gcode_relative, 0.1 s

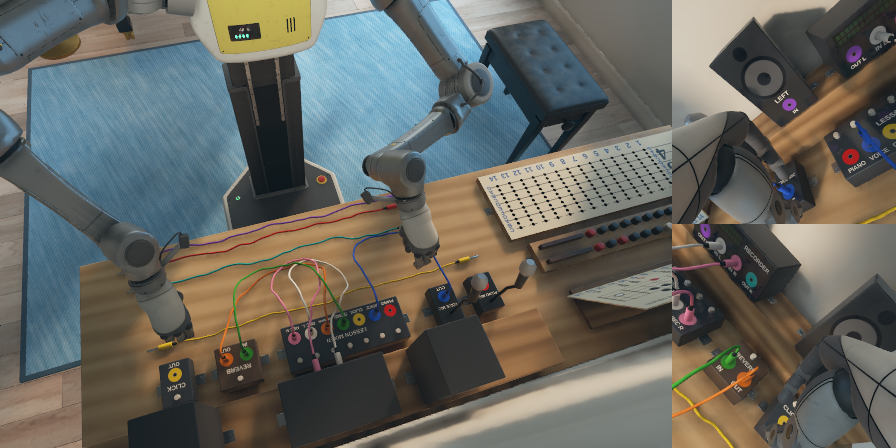R 651 -316 186, -7 -9 -99, 97 21 -9, 13, tips 15 30 134, 17 72 136, 7 47 80, -11 43 71. L 637 218 184, 5 10 -99, -99 -12 -6, 13, tips 15 -30 134, 16 -72 135, 7 -47 80, -11 -43 71. Base. Camera 947 -97 1074, -44 16 -88, 28 96 4

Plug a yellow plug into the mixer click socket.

T1 G91 G1 X-3.0 Y-8.6 Z-5.3 A-3.8 B-0.6 C-0.7 S13.6
T2 G91 G1 X-3.0 Y18.4 Z-5.1 A3.9 B0.7 C-0.7 S13.5
